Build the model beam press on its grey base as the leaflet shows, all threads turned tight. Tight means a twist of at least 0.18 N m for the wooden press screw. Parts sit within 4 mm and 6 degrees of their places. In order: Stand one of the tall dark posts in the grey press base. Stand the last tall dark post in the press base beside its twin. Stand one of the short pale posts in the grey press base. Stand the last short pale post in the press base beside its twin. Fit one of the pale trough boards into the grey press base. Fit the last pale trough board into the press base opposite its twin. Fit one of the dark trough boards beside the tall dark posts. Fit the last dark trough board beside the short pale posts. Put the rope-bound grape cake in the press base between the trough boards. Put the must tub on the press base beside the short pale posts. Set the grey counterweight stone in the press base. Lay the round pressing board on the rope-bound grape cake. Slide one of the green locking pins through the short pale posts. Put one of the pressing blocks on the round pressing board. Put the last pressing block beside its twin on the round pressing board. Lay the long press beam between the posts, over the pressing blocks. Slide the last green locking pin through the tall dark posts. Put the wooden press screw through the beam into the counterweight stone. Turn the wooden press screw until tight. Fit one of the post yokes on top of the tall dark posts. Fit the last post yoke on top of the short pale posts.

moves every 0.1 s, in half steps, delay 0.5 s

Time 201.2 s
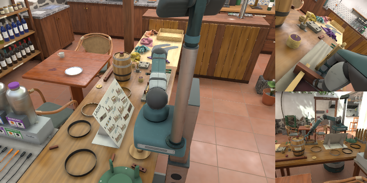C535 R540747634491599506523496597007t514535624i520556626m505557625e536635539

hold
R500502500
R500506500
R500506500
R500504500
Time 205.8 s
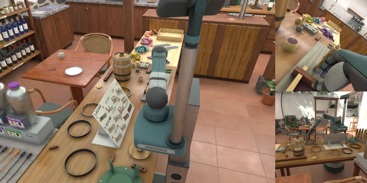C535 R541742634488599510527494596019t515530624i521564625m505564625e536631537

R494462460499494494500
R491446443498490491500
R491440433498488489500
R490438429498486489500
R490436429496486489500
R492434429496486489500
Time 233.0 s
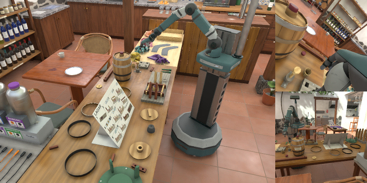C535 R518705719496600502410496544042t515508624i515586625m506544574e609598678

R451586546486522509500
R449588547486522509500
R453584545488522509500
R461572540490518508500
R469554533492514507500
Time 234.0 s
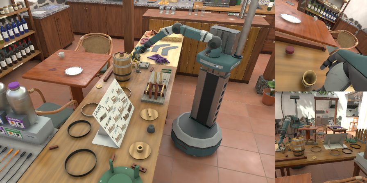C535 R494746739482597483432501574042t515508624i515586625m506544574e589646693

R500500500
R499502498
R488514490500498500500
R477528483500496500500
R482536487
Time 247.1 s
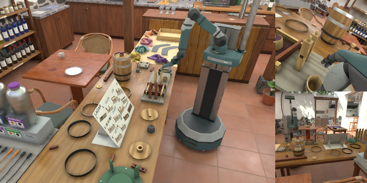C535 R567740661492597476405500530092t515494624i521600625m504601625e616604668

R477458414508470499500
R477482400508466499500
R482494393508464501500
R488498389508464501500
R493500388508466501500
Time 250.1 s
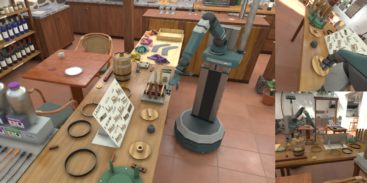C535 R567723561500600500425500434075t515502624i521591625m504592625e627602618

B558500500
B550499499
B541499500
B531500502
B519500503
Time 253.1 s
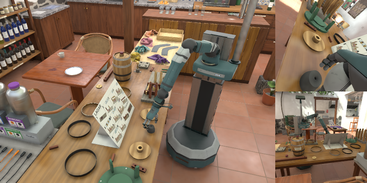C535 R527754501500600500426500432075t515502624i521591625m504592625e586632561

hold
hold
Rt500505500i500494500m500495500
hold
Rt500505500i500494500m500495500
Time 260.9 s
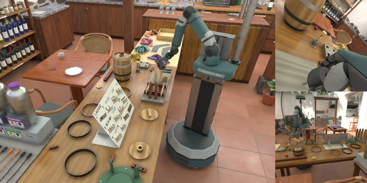C535 R560737687500600500425500567048t515514624i521577625m504578625e600599656

hold
hold
R500500498
R500506498
R500508500
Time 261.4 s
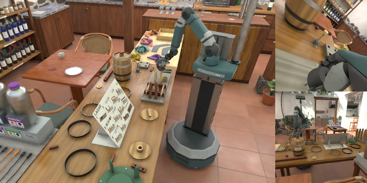C535 R559739687500600500425500566048t515514624i521577625m504578625e599601657

R500508500
R500508500
R500510500
R500510500
R500510500
R500508500
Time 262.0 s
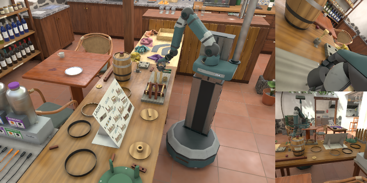C535 R559741687500600500425500566048t515514624i521577625m504578625e598602657

R500510500
R500510500
R500508500
R500508500
R502510500
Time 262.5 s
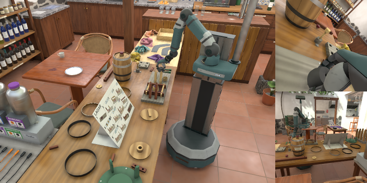C535 R559744687500600500425500566048t515514624i521577625m504578625e597605659

R502510500
R500508500
R500508500
R500510500
R500510500
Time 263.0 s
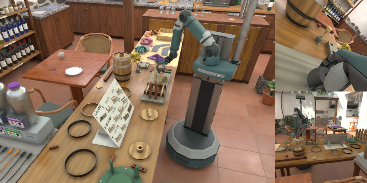C535 R559747687500600500425500566048t515514624i521577625m504578625e595608660

R500508500
R500508500
R500510498
R500510498
R500510500
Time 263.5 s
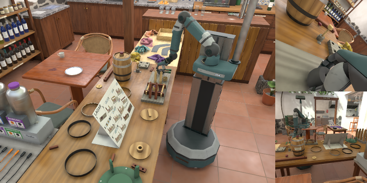C535 R559750687500600500425500566048t515514624i521577625m504578625e594610662

R500508500
R500508500
R500508500
hold
hold
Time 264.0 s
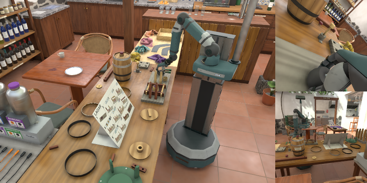C535 R559753687500600500425500566048t515514624i521577625m504578625e592613663

R500498500
hold
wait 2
R500500500t501519497i500488498m500494499
Rt500506500i500496500m500498500
Rt500499500i500501500m500501500
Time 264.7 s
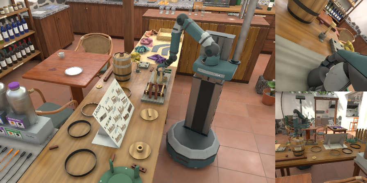C535 R559754687500600500425500566049t515514624i521577625m504578625e592614663

Rt500497500i500503500m500503500
Rt500496500i500505500m500505500
Rt500492500i500510500m500509500
Rt500494500i500507500m500507500
Rt500497500
R500498500m500501500
R500490500
R502478500
R502464500
R500454500
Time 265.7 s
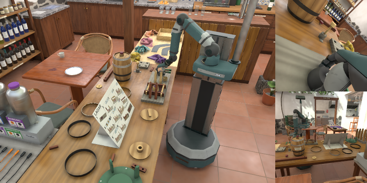C535 R559754687500600500425500566067t515506625i521587626m504588625e592614663

R500452500
R500458500
R500476500
R500492500
hold
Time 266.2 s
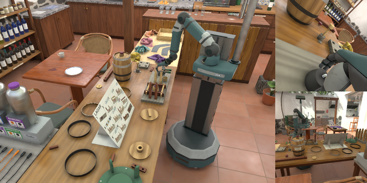C535 R559748687500600500425500566068t515505625i521588626m504588625e595608660

hold
hold
hold
Rt500498500i499503500m500495499
Rt500493500i497509500m500478490
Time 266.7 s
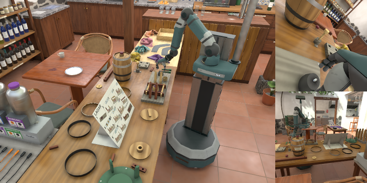C535 R559741687500600500425500566068t515505625i521588626m504588625e598603658

Rt500487499i495514499m501463473
Rt500485498i495514498m502465460
Rm502480462
Rm501493478
hold
Rm500500497
hold
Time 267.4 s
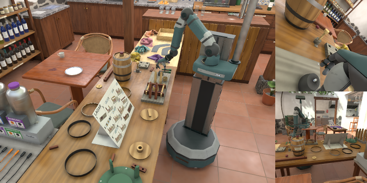C535 R559741687500600500425500566067t515496624i517600625m504556605e598603658

Rt500504501i500498501
R500480500t500511502i500488502
R500452498
R492434485500494500500i500494500
R479428467500490500500t500501500i500501500
R468438446500484500500t500507501i500494501m500500499
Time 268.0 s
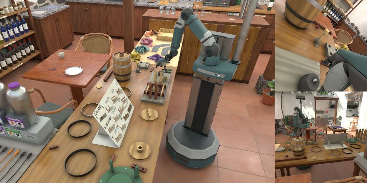C535 R559741687500600500425500566072t515488623i515606624m506544574e598603658

R459452427500480500500t500501500i500499500m500499500
R458462417500476500500t500508501i500491501m500500499
R459468413500476500500t501516500i501483500m500500497
R463470410498476500500t500497499i500502499m500500499
R466470408498476500500t500493499m500500502
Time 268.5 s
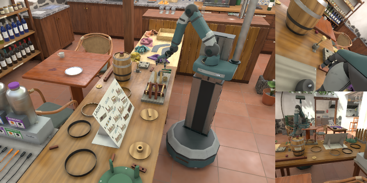C535 R556727682500600501422500562056t515498625i515595626m506544574e606591646

R470470405498476500500m500500502
R474470407498476500500
R482474418498480500500
R486480431498482500500
R491488455
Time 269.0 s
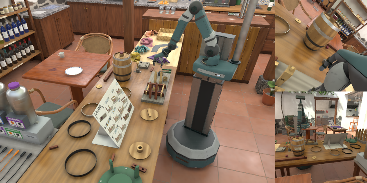C535 R546717660500600501410500544043t515507625i516586626m506543572e608584633

R495496480500496500500
R499500494
hold
hold
R500500498500500500500
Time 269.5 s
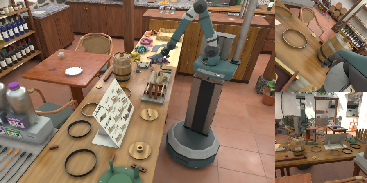C535 R541710640500600501403500526052t515501625i515593625m506544574e613581624

hold
R498500498
hold
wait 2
B504500496
B512500486
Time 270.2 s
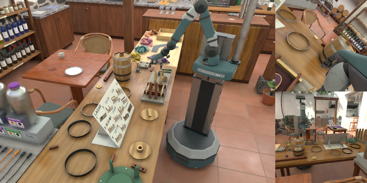C535 R541710639500600500403500525052t515501625i515593625m506544574e613581624

B523499472
R498502498 B533499460
B542498450
B550497441
B556497433
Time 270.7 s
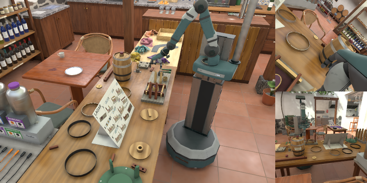C535 R540710639500600500404500527052t515501625i515593625m506544574e611581623

B560496430
R498500501 B562496426
B562496426
B560496429
B556496432
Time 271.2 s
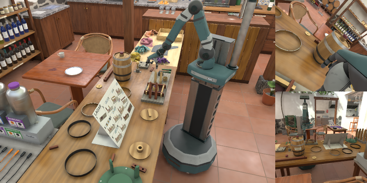C535 R530710643500600500411500545052t515501625i515593625m506544574e596581613

B551497439
B543497449
B535498459
B525499472
R503500500 B514499485
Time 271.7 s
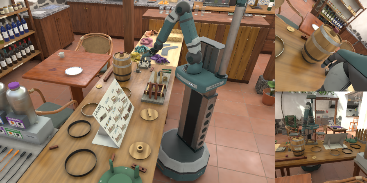C535 R517710651500600500427500568052t515501625i515593625m506544574e573581604

R501500499
hold
hold
hold
hold
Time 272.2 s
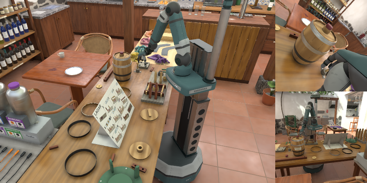C535 R511710656500600500437500578052t515501625i515593625m506544574e560581602

hold
hold
hold
hold
R500460500
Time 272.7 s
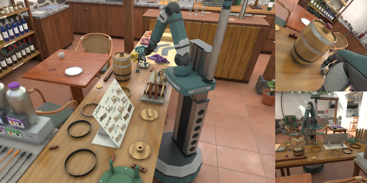C535 R511710656500600500437500578052t515501625i515593625m506544574e560581602

R497422500
R482410504500496500500
R459420510500494500500
R428448515500490500500
R405476518500486500500
R398492514500484500500
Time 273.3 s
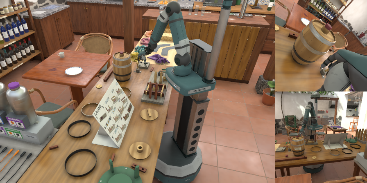C535 R511704657500600500437500578052t515501625i515593625m506544574e565578596

R395498508500484500500
R394500501500486500500
R393502497499486501500
R394500493500486503500
R395500488501486501500
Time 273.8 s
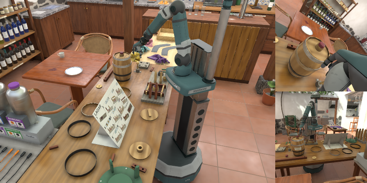C535 R495689660500600500430500572052t515501625i515593625m506544574e562579595

R395500483501486501500
R395500480501486501500
R397500476501486501500
R400500473500488503500
R398502469499488501500
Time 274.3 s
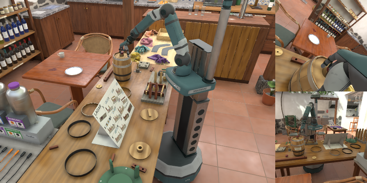C535 R467689660501600500421501561052t515501625i515593625m506544574e546586602

R400504464500486500500
R404514463501486501500
R411526462500488503500
R431552467500492503500
R452578474500494503500
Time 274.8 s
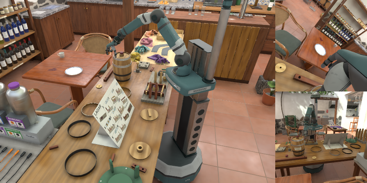C535 R439689655500600500414500551052t515501625i515593625m506544574e531597604

R476594487
R493600496
R500602500500500500500
R501604499
R500604500
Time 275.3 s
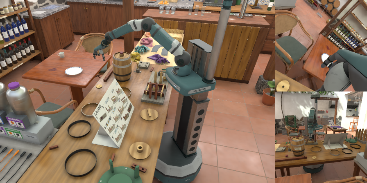C535 R416698646501600500409501541052t515501625i515593625m506544574e517612604

R500602500
R500600500
R501598499
R500582500
R501562501
